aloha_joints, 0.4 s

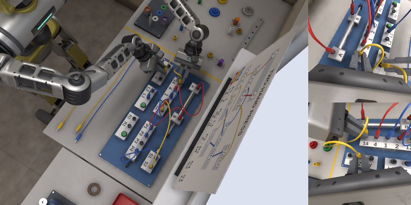R joints 89 -13 -109 75 50 -62 86, 493 182 75, 62 22 -76, 33 -94 -1, 11. L joints 79 39 -91 59 125 -63 -73, 578 185 70, 10 -63 -77, -99 -16 0, 11. Torso joints 339. Base. Camera 649 -335 1163, -10 32 -94, 86 50 8
[1.375, 0.688, -1.582, 1.038, 2.180, -1.099, -1.281, 0.10, 1.548, -0.226, -1.896, 1.310, 0.880, -1.084, 1.508, 0.10, 0.339, 0.000, 0.000, 0.000]

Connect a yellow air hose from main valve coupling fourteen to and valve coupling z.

[1.350, 0.650, -1.604, 0.985, 2.156, -1.106, -1.286, 0.00, 1.505, -0.243, -1.905, 1.239, 0.930, -1.065, 1.435, 0.00, 0.337, 0.000, 0.000, 0.000]
